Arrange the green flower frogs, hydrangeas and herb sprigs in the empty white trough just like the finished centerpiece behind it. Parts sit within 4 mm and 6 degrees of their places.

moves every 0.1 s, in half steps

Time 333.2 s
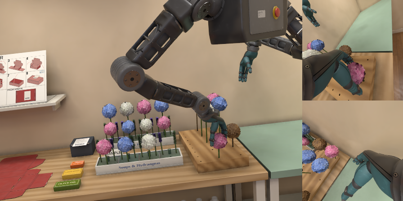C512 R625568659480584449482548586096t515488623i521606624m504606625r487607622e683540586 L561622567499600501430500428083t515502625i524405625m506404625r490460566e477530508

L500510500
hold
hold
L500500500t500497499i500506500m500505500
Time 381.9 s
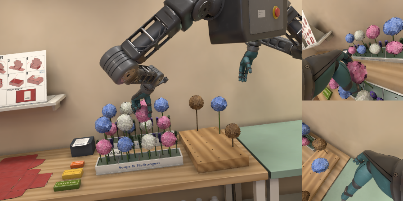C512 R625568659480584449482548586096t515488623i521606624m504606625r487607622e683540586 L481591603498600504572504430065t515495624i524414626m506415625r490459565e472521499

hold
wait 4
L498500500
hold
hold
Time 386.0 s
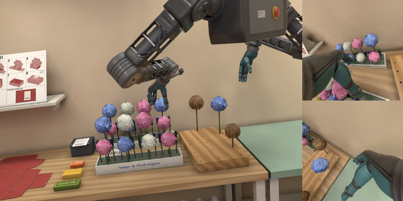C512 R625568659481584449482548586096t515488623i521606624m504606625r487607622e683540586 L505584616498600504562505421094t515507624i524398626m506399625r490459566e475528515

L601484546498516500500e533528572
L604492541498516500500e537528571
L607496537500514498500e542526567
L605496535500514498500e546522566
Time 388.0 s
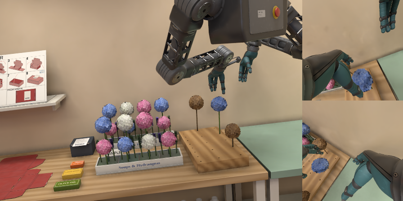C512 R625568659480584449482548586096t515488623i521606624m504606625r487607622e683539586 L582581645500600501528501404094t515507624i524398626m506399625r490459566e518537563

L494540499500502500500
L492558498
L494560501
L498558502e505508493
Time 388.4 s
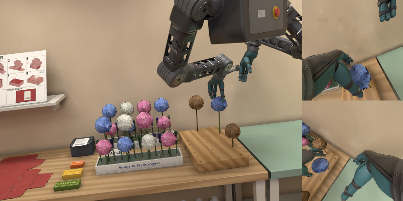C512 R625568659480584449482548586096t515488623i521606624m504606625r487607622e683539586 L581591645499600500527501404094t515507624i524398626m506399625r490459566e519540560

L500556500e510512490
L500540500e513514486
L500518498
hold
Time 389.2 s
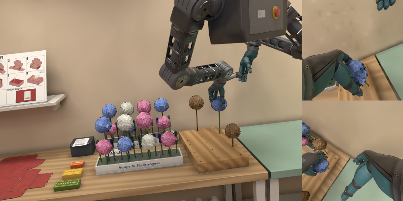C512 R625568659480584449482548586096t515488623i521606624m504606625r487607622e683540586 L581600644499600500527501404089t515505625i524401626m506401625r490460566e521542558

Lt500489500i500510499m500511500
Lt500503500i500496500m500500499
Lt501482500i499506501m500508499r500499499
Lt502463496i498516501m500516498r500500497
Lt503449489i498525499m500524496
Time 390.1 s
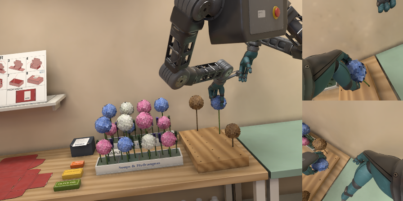C512 R625568659480584449482548586096t515488623i521606624m504606625r487607622e683540586 L581597644500600500527500404060t515488624i523413626m506414625r490460561e520541558

L500442500t501482498i500509500m500510499
L496446497t500492500i500503500m500504500r500499497
L489458496t499497500i500501500m500501500r500499497
L479468492500500500500t499500500i501499500m500500501
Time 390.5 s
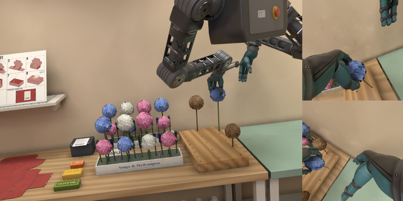C512 R625568659480584449482548586096t515488623i521606624m504606625r487607622e683540586 L580586644499600501527501404058t515487625i523413626m506415625r490459558e518540559

L472472488t499502500i501498500m500499500r500499499e469492494
L476482487t500499500i501503500m500503500r500499501
L489492494i500504500m500505500r500499502
Li500503500m500504500r500500503
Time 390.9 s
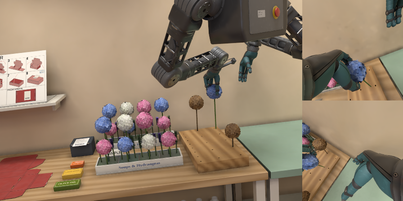C512 R625568659480584449482548586096t515488623i521606624m504606625r487607622e683539586 L576582642500600501527501404061t514490625i524413626m506415625r490458558e513539558

Lr500501503
Lt500497500i499501500r500501503
L483498493500496500500m500502500r500501503
L455496481500490500500t501497500r500501503
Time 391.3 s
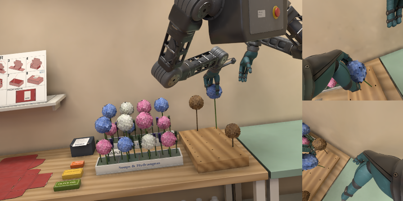C512 R625568659480584449482548586096t515488623i521606624m504606625r487607622e683539586 L575581641500600501528501404061t514491625i524414626m506416626r490459561e512539557

L429496468500484500500
L412496462500480500500t500497500e443502450
L404496459500478500500i500501500r500500501e439498445
L405498457502478500500e442498442
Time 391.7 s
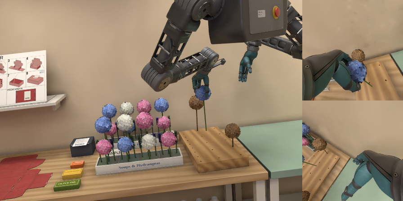C512 R625568659480584449482548586096t515488623i521606624m504606625r487607622e683539586 L557580634500600501541501409062t515491625i524413626m506416626r490460563e501540547

L407500457502478500500t500497500r500500501e447496439
L405502457500480500500i500501500e449492437
L404500459500480500500m500502499e454488436
L405502457500480500500e456486436
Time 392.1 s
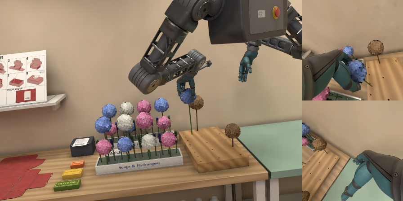C512 R625568659480584449482548586096t515488623i521606624m504606625r487607622e683540586 L537580625500600502555502416063t515492625i524413625m506416626r490460564e490538533

L406500459500478500500e459482437
L404502459500478500500e461480437
L410502462502480502500e467478440
L421504466502484502500
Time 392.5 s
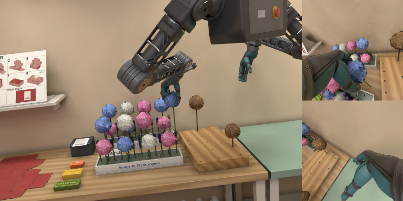C512 R625568659480584449482548586096t515488623i521606624m504606625r487607622e683540586 L519581617500600503566502425063t515492625i524413625m506415625r490460564e481534519

L442510476500488500500
L462520484500492500500
L483522493500496500500
L495512497
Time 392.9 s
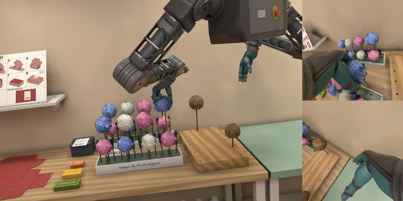C512 R625568659480584449482548586096t515488623i521606624m504606625r487607622e683540586 L507584612499600503572503430063t515492625i524413625m506415625r490460564e479532513

hold
hold
hold
L506500479
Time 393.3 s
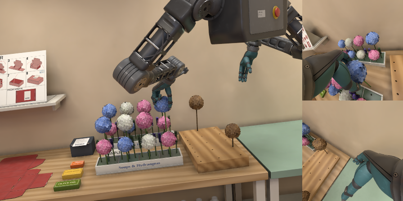C512 R625568659480584449482548586096t515488623i521606624m504606625r487607622e683540586 L507584612499600503572503430063t515492625i524413625m506415625r490460564e479532513

L512502460
L511506455
L506510469
L499516484
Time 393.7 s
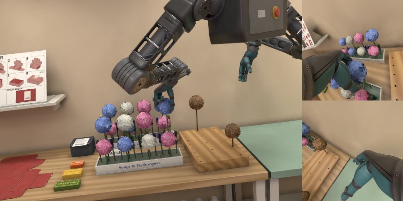C512 R625568659480584449482548586096t515488623i521606624m504606625r487607622e683540586 L509586603499600503572503430063t515492625i524413625m506415625r490460564e479532506

L497520495
L496520501e498498502
L496520501
L496518501
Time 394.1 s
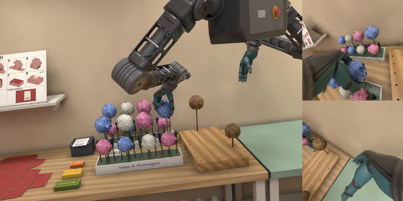C512 R625568659480584449482548586096t515488623i521606624m504606625r487607622e683540586 L508590603499600503572503430063t515492625i524413625m506415625r490460564e479532506

L498516502
L498510500
hold
L500500500
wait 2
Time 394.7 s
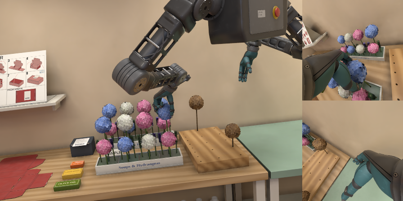C512 R625568659480584449482548586096t515488623i521606624m504606625r487607622e683540586 L508592604499600503572503430063t515492625i524413625m506415625r490460564e479532506

hold
L496514499500500498500
L493526496503500496500
L491532494
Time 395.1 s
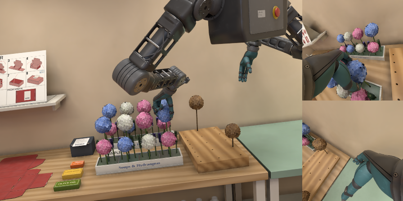C512 R625568659480584449482548586096t515488623i521606624m504606625r487607622e683540586 L507595603500600504572502430063t515492625i524413625m506415625r490460564e480532505

L493530496503500496500
L496520499
hold
hold
hold
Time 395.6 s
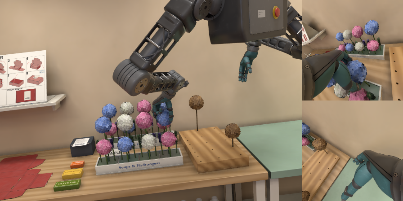C512 R625568659480584449482548586096t515488623i521606624m504606625r487607622e683540586 L506599603502600505572502430064t515493625i524413625m506415625r490460564e480533503

Lt500498500i500501500m500501500
Lt500499500i500501500m500501500
Lt500502500i500498500m500498500
Lt500504500i500495500m500495500
Lt500511500i500489500m500487500
Lt500514500i499491501m500485500r500500501
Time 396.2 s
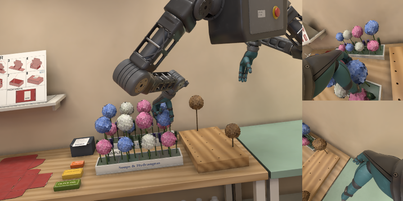C512 R625568659480584449482548586096t515488623i521606624m504606625r487607622e683540586 L506599603502600505572502430080t515500625i524404626m506406626r490460564e480533503

Li500492500
Lm500495500r500500501
Lr500500501
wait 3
L500498500
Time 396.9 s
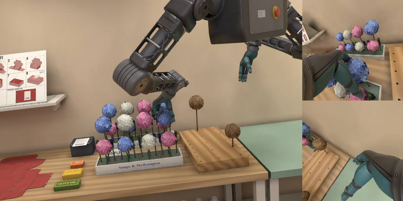C512 R625568659480584449482548586096t515488623i521606624m504606625r487607622e683540586 L506599603502600505572502430095t515508624i524399626m506398625r490460566e480533503

hold
L498486500
L498466498
L502454498
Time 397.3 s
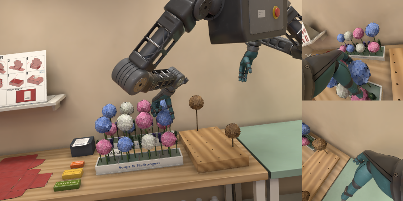C512 R625568659480584449482548586096t515488623i521606624m504606625r487607622e683540586 L506594603502600505572502430095t515508624i524399626m506398625r490460566e479532503

L512456500e490492508
L527460505e498500518
L547458509e509512528
L567458509e519524536
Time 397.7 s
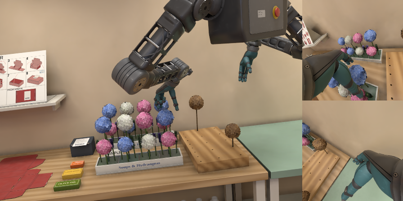C512 R625568659480584449482548586096t515488623i521606624m504606625r487607622e683539586 L514585604502600505572502430095t515508624i524399626m506398625r490460566e479532506

L583460504e528532544
L592466500e535534548
L596472499
L598478499
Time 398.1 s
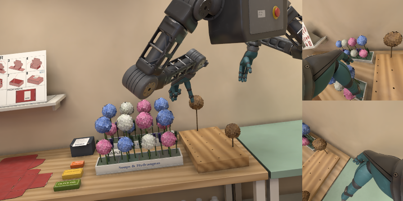C512 R625568659481584449482548586096t515488623i521606624m504606625r487607622e683540586 L533578604502600505572502430095t515508624i524399626m506398625r490460566e486539516

L598482501
L586486501
L569490501e541520541
L545496501
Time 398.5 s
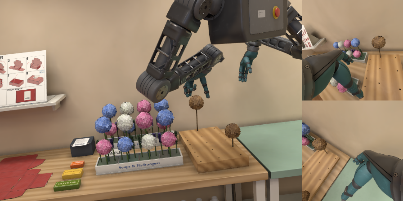C512 R625568659481584449482548586096t515488623i521606624m504606625r487607622e683540586 L550575604502600505572502430095t515508624i524399626m506398625r490460566e497546525

L520498502
hold
hold
hold
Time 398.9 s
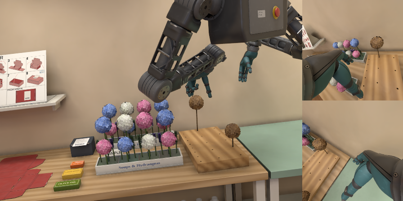C512 R625568659480584449482548586096t515488623i521606624m504606625r487607622e683540586 L552575604502600505572502430095t515508624i524399626m506398625r490460566e499546527

hold
hold
hold
hold
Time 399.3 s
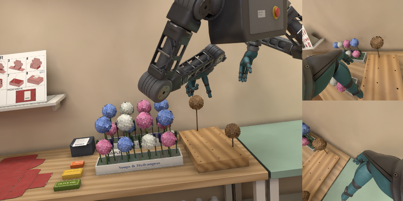C512 R625568659480584449482548586096t515488623i521606624m504606625r487607622e683540586 L552575604502600505572502430095t515508624i524399626m506398625r490460566e499546527

done
